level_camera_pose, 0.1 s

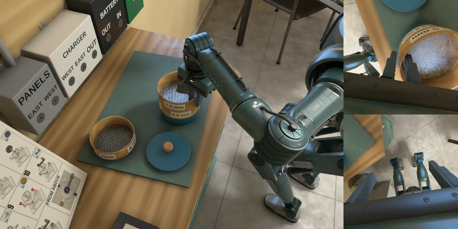R 294 436 912, 0 100 0, 65 0 76, 110. L 57 661 557, 0 100 0, -71 0 70, 18. Base. Camera 776, -2 80 61, 100 2 0
R574609478500600500565500576110 L514665389500600500429500570018 B500500500

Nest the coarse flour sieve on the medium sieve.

L514663389500600500429500570030
